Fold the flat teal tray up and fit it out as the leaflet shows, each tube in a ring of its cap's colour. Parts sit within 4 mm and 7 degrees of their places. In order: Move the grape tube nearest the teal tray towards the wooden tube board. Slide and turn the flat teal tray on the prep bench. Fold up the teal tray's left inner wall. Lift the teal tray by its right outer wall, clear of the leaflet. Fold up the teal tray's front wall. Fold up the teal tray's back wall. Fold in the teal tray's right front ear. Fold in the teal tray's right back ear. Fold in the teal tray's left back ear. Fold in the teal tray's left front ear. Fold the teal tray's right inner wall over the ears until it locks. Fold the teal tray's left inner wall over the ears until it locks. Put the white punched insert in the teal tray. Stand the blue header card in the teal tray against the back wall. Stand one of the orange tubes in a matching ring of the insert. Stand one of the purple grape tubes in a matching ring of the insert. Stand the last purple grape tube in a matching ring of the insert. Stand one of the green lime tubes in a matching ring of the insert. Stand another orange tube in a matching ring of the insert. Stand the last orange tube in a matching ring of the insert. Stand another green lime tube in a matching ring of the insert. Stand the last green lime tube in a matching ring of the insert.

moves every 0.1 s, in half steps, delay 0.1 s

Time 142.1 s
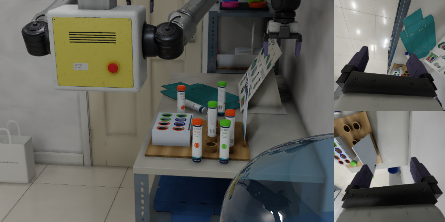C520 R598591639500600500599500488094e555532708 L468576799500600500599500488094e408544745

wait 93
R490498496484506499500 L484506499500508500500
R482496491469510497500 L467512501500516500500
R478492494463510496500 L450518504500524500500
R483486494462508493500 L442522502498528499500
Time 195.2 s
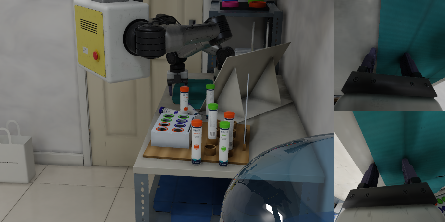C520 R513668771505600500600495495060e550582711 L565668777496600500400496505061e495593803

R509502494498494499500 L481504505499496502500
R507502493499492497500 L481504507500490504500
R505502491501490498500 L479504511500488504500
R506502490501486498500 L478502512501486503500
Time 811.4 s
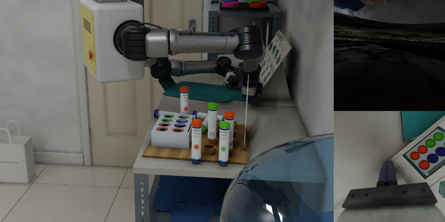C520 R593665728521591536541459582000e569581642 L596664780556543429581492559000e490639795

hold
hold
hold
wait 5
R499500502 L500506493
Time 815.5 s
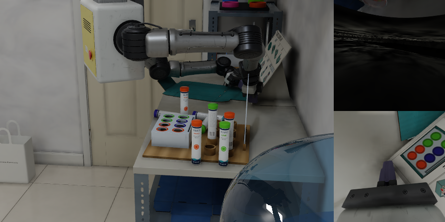C520 R593664729521592535541460582000e569581644 L595664778557543430580491559000e489641794

hold
R498498511 L500514474
hold
hold
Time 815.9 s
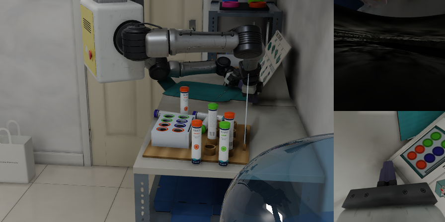C520 R594664729521592534541460582000e569581644 L595664778558543430580490560000e488641794

hold
hold
hold
hold
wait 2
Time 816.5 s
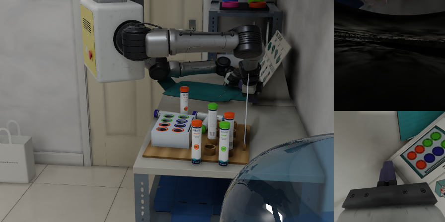C520 R593664729521592534541460582000e569581644 L595664778558542430580491560000e488641795

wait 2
R500498512 L500518474
hold
R499498513 L498518473
hold
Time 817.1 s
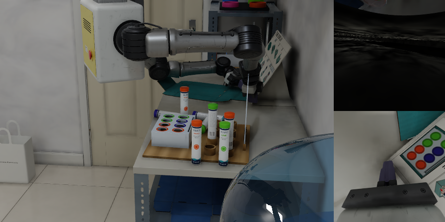C520 R594664730521592534542460582000e569581644 L595664778558542430579490560000e488641795

R499498513
L497520470
R499498516
R499496516
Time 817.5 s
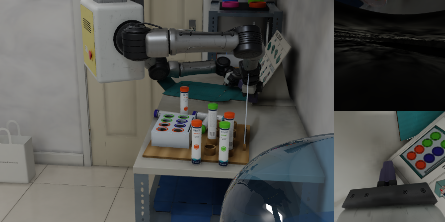C520 R594664730521592534542461582000e569581644 L595664778558542430579490560000e488641795

L497522470
R499496516 L498522468
R498496518 L497522467
hold
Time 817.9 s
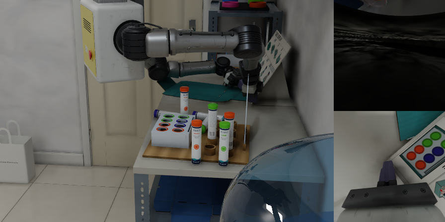C520 R594664730521592533542461582000e569581645 L595664778558542431579490560000e488641795

R498496518 L497522467
R504496517
L499522467
L498522466
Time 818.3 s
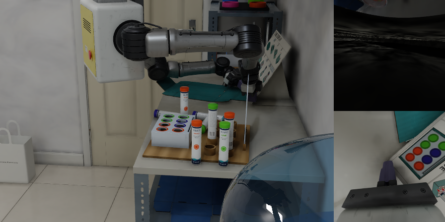C520 R593663731520592534542461582000e569580645 L595664778558543431579490560000e487641795

R507500516
hold
hold
hold
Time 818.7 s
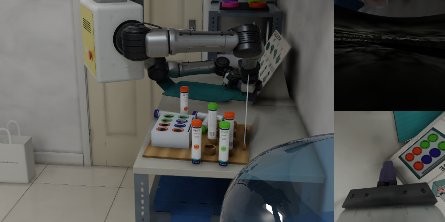C520 R593663731520592534542461582000e569580645 L594664778558543431579490560000e487642795

R509500512504496498500
R508500514
L500522465
R507500516
R508498517 L500524462
R508498517
R510498518 L500524462
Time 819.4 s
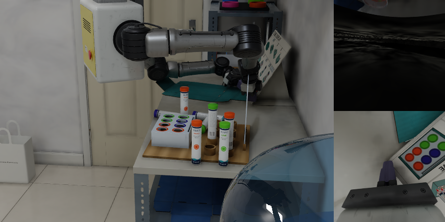C520 R593662731520592533542461582000e569580645 L594664778558543431579490560000e487642795

R509500520 L498524461
hold
R508498521 L499522460
R508498521 L499522460
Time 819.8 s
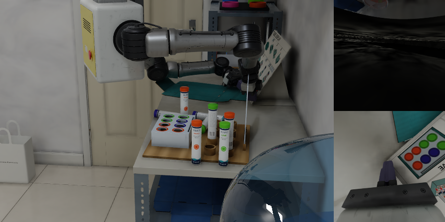C520 R593662731520592533542462582000e569580646 L594664778558543431579490560000e486642795

L499522460
R509500520 L500530462
hold
R506502506
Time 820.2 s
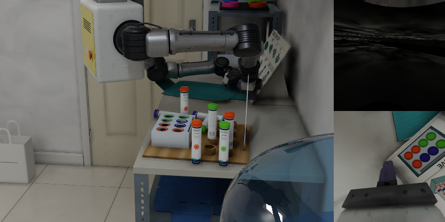C520 R593661734520592534541460582000e568580647 L594663774557541429580490559000e487643794

L494530487
hold
hold
hold
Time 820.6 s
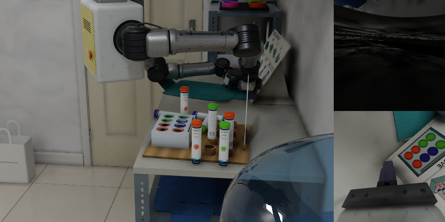C520 R593661734520592535541460582000e568581647 L594663773557540428580491559000e487643794

hold
hold
hold
hold
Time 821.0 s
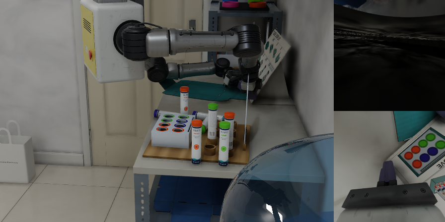C520 R593661734520592535540460582000e568581647 L594663773557540428580491559000e487643794

hold
hold
hold
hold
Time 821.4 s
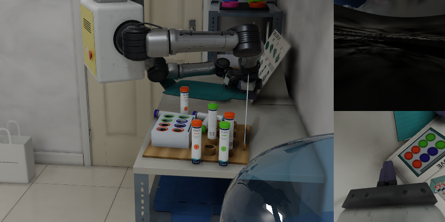C520 R593661734520592535540460582000e568581647 L594663773557540428580491559000e487643794

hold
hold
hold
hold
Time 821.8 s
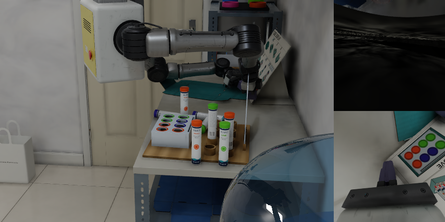C520 R593661734520592535540460582000e568581647 L594663773557540428580491559000e487643794

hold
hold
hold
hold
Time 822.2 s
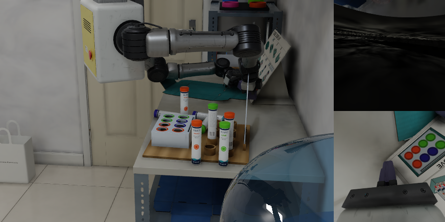C520 R593661734520592535540460582000e568581647 L594663773557540429580491559000e487643794

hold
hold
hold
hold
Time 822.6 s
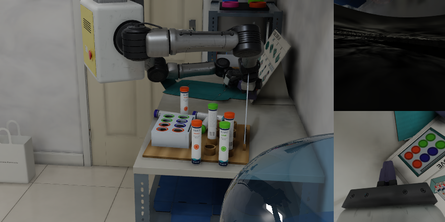C520 R593661734520592535540460582000e568581647 L594663773557540429580491559000e487643794

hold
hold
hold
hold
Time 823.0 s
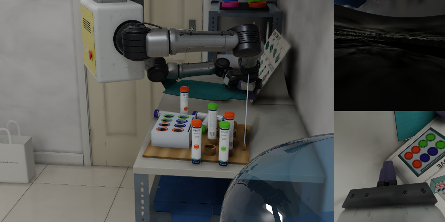C520 R593661734520592535540460582000e568581647 L594663773557540429580491559000e487643794

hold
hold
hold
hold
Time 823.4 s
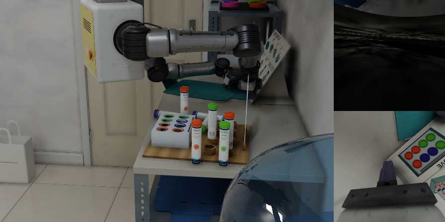C520 R593661734520591535540460582000e568581647 L594663773557540428580491559000e487643794

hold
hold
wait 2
R501500491e501492494
R493496481e502488485 L495528497
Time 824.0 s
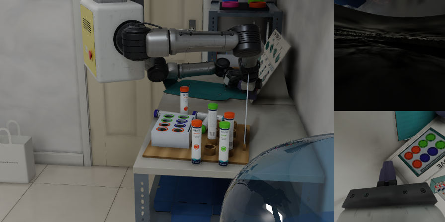C520 R593661734520591535540460582000e568580647 L594663773557540429580491559000e487643794

R479488480503504499500e503484480 L495526497
R462482488504508500500e502480482 L495524497
R443472497507512500500e501474484 L495522497
R429462505510514499500e500474493
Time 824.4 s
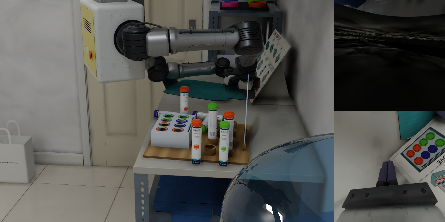C520 R588658732522590537543457579000e569576643 L594663774557540428580491559000e487643794

R424458512511514497500 L496520495
R431460516510512499500
R447468517507510500500
R464478513
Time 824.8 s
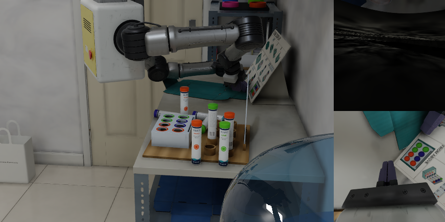C520 R573649735527587541550451571000e569572643 L594663774557541429580491559000e487642794

R481490507502502501500
L495520492
L494520480
R498502496 L492520467
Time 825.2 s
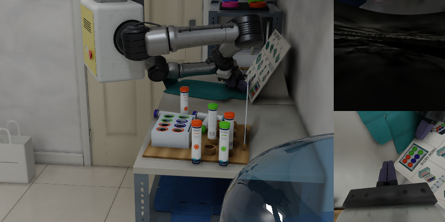C520 R570647736528586542551450569000e568572644 L594663773557541429580491559000e487643793

L492520460
L490520459
L490520459
L490520459
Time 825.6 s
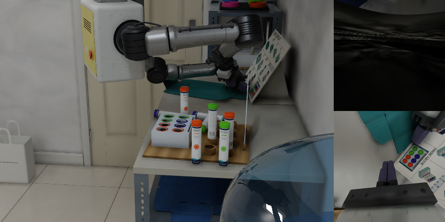C520 R570647736528586542551450570000e568572644 L594663766557541429580491559000e485645791

L490520459
L490520459
L490520459
L490520459
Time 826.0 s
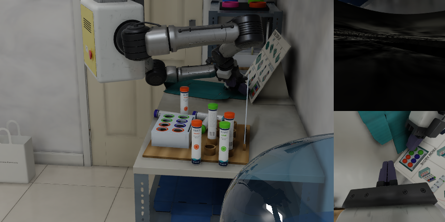C520 R570647736528586542551450570000e568572644 L593663758557541429580491559000e484648789

L490520459
L490518463
L488504481
L485490498
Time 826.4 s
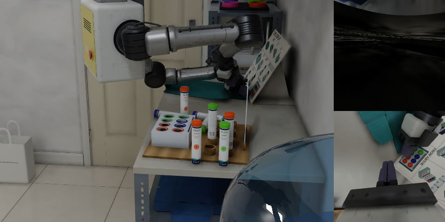C520 R570647736528587542551450570000e568572644 L592663751557541428580491559000e483649788

L479472508e485494528
L472456515
L456448529
L441448541501498503500
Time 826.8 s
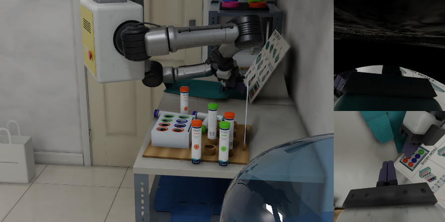C520 R570647736528587542551450570000e568572644 L586656753556542429580492559000e478648795

L437466560501490506500
L441484576502484508500
L443494585504482509500
R502502504500502500500 L444496587504482509500
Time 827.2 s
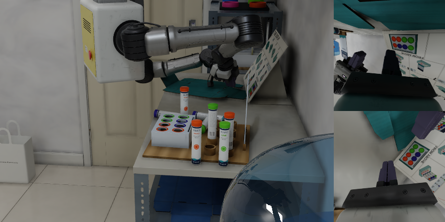C520 R569647736527587542551450570000e568572644 L573650767560546435575494566000e464646806

R509502520503506499500 L444498587504482509500
R515504540508512498500 L444498587504482509500
R525504562513518498500 L444498587504482509500
R533506579515522498500 L442498586504482509500
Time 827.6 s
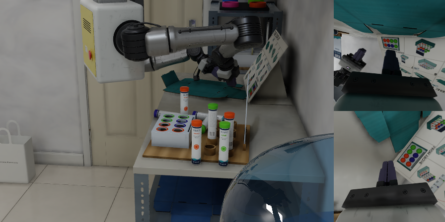C520 R572647742531585543555447564000e568576649 L561649786565552445566497575000e449641816

R539508590518526497500e488534573 L434500577504482509500
R539510590518528497500 L424504566504484509500
R534510578518526497500 L413508550503488507500
R531512564518526497500 L407508536501492506500
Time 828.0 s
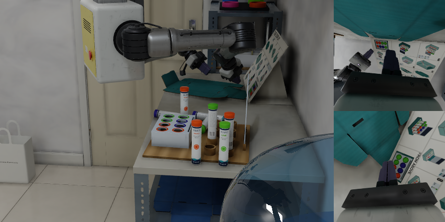C520 R580649761541578547565439545000e564584664 L546649802568558455556499583000e431634822

R534516556521528497500 L406510526501492506500
R535518554521528497500 L414508522502492504500
R534518552521528497500 L434506516502496504500
R532518551521528497500 L455506512501498503500
